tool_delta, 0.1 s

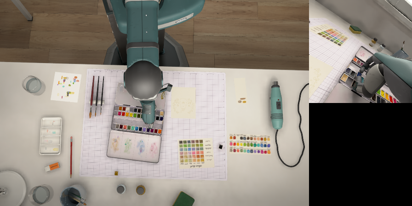R -2 1251 173, 15 99 -3, -17 0 -99, 6, tips 18 32 107, 18 61 108, 7 45 64. Camera 2021, 0 98 19, 100 0 0

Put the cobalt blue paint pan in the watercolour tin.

R499500504500500500494t500503498i501494498m500500500
